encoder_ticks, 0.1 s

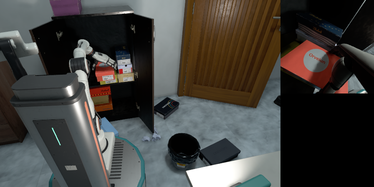R joints -12 28 68 -64 90 75, 762 19 647, 20 6 -98, 20 -98 -2, 136, tips 21 -31 166, 30 164 167, 5 165 168, -18 165 163, -40 162 135. Torso joints 25. Base. Camera -664 -324 1315, 83 2 -56, -1 -100 -5
1909,2372,2820,1319,3072,2902,136,21,-31,166,30,164,167,5,165,168,-18,165,163,-40,162,135,25,0,0,2048

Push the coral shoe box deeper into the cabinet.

1908,2306,2913,1324,3048,2929,136,21,-31,166,30,163,167,5,165,168,-18,165,163,-39,162,135,25,0,0,2048
